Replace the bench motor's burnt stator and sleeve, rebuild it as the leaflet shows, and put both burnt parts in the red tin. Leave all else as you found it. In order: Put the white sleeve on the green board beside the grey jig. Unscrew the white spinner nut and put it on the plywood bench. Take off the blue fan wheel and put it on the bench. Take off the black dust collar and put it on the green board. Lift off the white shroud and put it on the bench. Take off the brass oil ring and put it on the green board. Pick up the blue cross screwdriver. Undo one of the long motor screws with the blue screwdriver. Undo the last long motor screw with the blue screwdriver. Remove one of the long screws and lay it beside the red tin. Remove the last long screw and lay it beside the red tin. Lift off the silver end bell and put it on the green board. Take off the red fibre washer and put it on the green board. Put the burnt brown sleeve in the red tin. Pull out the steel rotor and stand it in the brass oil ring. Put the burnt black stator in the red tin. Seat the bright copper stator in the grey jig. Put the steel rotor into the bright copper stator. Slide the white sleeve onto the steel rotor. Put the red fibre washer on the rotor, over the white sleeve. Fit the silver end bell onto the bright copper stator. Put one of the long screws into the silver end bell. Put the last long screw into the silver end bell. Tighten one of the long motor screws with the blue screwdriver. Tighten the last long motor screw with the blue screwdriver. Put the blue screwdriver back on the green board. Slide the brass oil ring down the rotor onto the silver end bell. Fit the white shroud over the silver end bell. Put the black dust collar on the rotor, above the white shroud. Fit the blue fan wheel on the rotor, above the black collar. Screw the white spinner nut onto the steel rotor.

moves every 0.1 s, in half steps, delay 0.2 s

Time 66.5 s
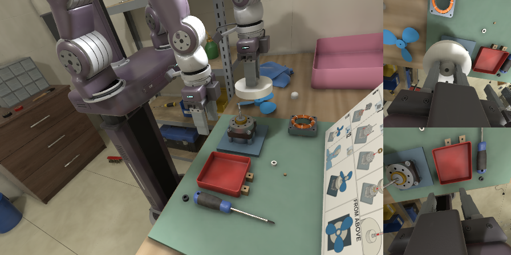C535 R493581365500600499455499411053e466460374 L532573395499600500455499411033e499467433

R565490571 L577554539
R565496571 L579554538
R561502567 L579556538
R538504543 L577556539
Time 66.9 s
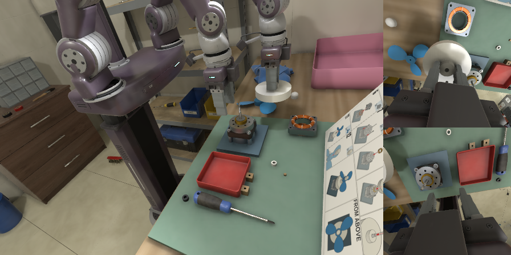C535 R509578381500600499454499411053e473463386 L551586404499600500455500411033e515479435

R514500517 L576556537
L575556536
R497498499502500499500 L573558535
L561570530
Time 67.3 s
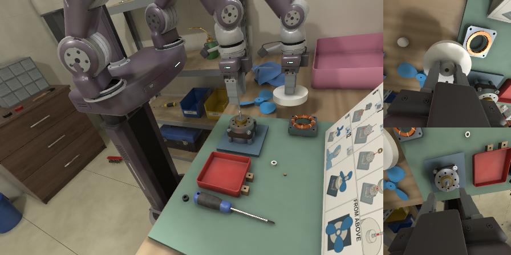C535 R516579388500600499454499411053e475465389 L568598412499600500455499411033e526493438

L548576524
L526552513
L506522503
L499512498
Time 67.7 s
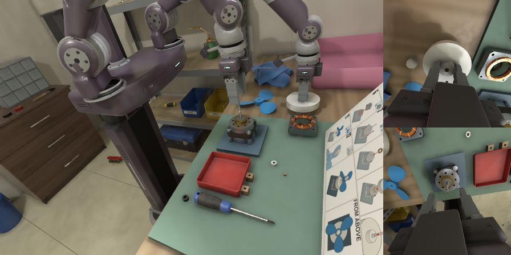C535 R516579388500600500454500411053e475465388 L579613418499600500455500411033e533508440

L497518499
L498514501
hold
hold
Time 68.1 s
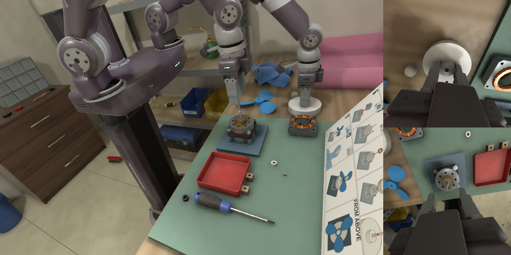C535 R516579388500600500454500411053e475465388 L580616418500600500455500411033e534511440

hold
hold
hold
R496498498
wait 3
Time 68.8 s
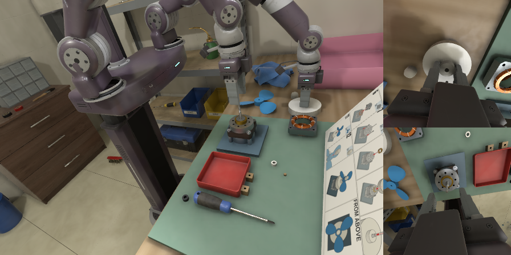C535 R516579388500600500454500411053e475465388 L580616418500600500455500411033e534511440

R498534501 L497502499500500500511
R497570499
R499588498
R499582498500500500500 L500492500
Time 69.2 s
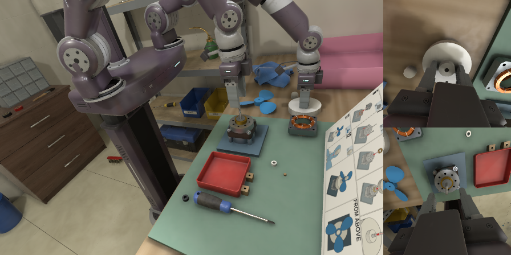C535 R516586388500600500455500411053e479469388 L580617418500600500455500411044e534512440

R497558499 L498464501
R496532500 L493436504500500500508
R494514501 L477422516
R498504501499500498460 L459422530
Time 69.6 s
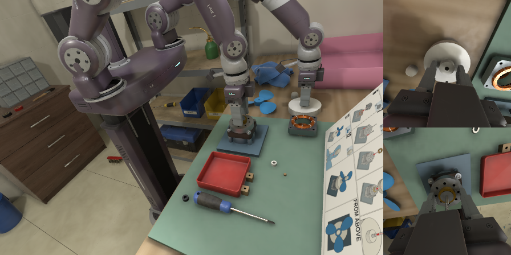C535 R516598388499600500455500411053e486478388 L580612418500600500455500411052e534509440

R498500501500500500460 L449428540
R497500499500500500462 L442432549
L439434551
L438434549
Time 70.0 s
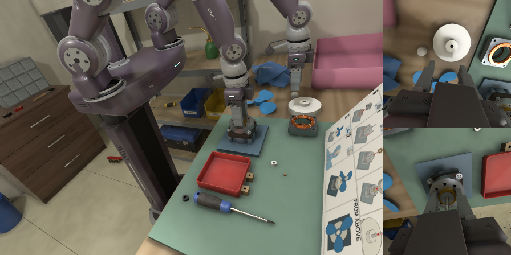C535 R516600388499600500455500411038e487479388 L572597425501600500455500411052e528491444

L438434549
L438434549
L438434549
L438436549
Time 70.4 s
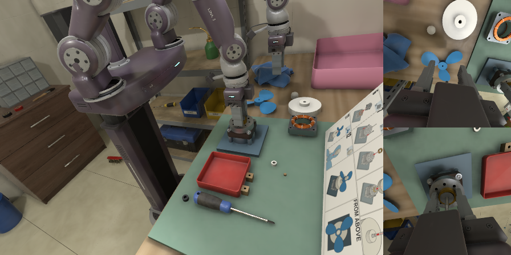C535 R516600388500600500455500411038e487479388 L558582436501600499455500411052e516471453

L438434549
L438434549
L440436548
L441440547
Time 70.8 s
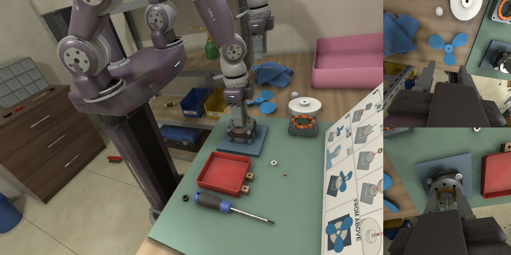C535 R516600388500600500455500411038e487479388 L548570445501600499455500411052e506461459

L461460529
hold
hold
hold
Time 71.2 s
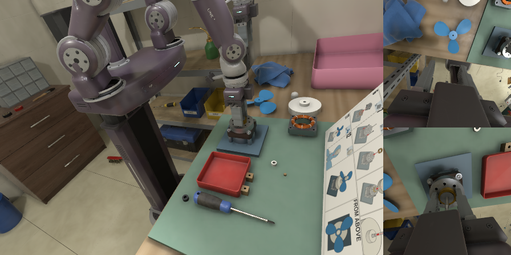C535 R516600388500600500455500411038e487479388 L539560453500600500455500411052e492452466

L496498500
hold
R497474499
R497430499
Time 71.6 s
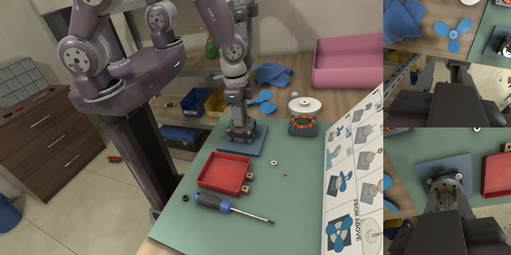C535 R516600388500600500455500411038e487479388 L539560453500600500455500411052e492452465

R497396499
R497386499
R509414483
R530464455
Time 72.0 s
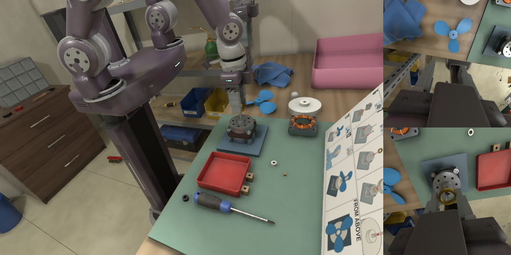C535 R516585388500600500455500411038e480470388 L539560453499600500455500411052e492452466

R547514432
R552546425
R552562425
R548566427
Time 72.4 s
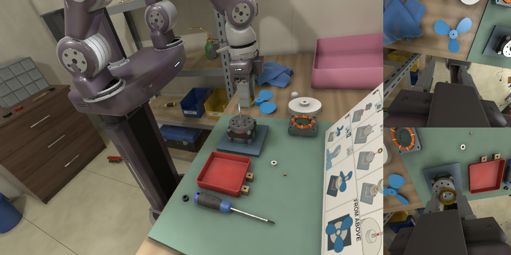C535 R524581376499600501454500411038e481471381 L539560453500600500455500411052e492452465

R545568429
R546568428
R551568428
R549568429
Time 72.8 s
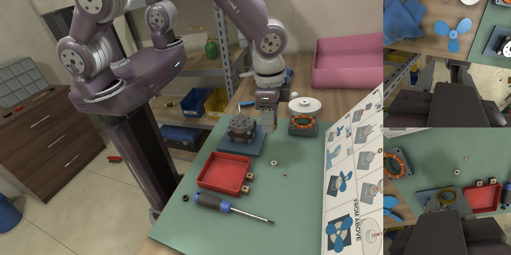C535 R533594363498600501454500411038e488482374 L539560453500600500455500411052e492452466

R543574434
R536582445
R525570463
R511536482
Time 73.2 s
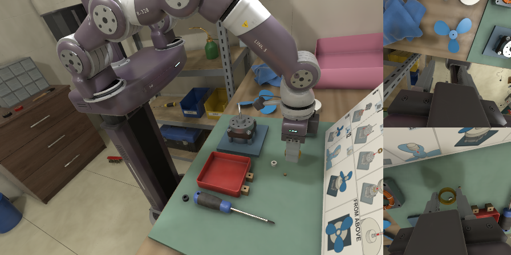C535 R543609348498600501454500411038e495502365 L539560453500600500455500411052e492452466

R501516497
R498516501
R498518501 L498498501
hold
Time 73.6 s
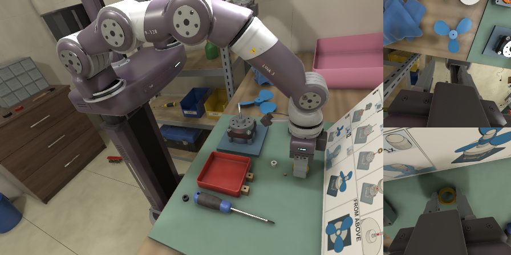C535 R546618345499600500454500411038e497514362 L539560453500600500455500411052e492452466

R498502501
hold
hold
R498502501502500499510
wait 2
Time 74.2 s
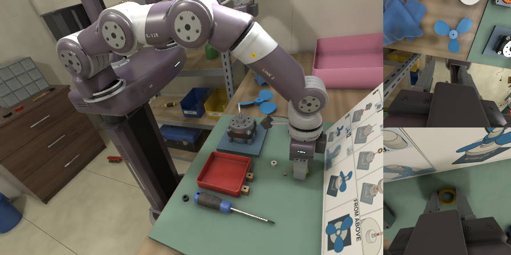C535 R546619345499600500454500411038e497516362 L539560453500600500455500411052e492452466

hold
R497482499
R497454499
R481440495500500500497
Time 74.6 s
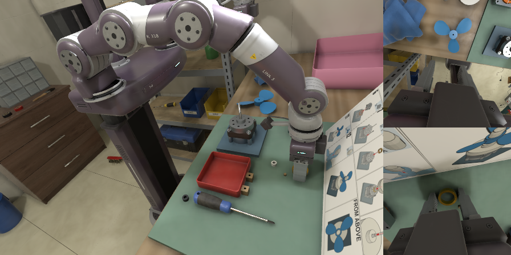C535 R546620345500600501454500411048e497516362 L539560453500600500455500411052e492452466

R453450485498500501497
R428466474
R415480468
R410488466
